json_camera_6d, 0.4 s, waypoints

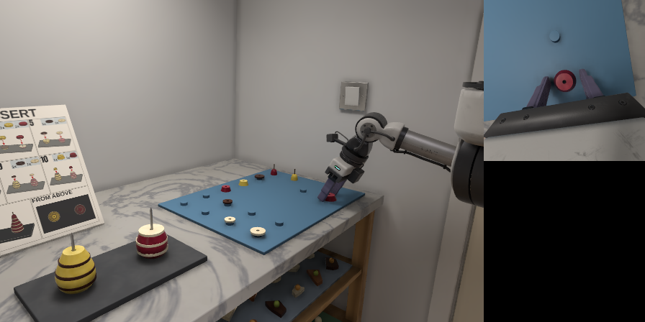R 243 91 965, -34 78 52, 68 -17 71, 56. Base. Camera 352, 2 -97 -25
{"arm": {"position": [0.243, 0.091, 0.965], "rotation": [-0.647, -0.597, 0.474, 0.681, -0.173, 0.711], "gripper": 0.056}, "base": [0.000, 0.000, 0.000]}

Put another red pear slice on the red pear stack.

{"arm": {"position": [0.243, 0.096, 0.966], "rotation": [-0.647, -0.592, 0.480, 0.682, -0.168, 0.712], "gripper": 0.031}, "base": [0.000, 0.000, 0.000]}
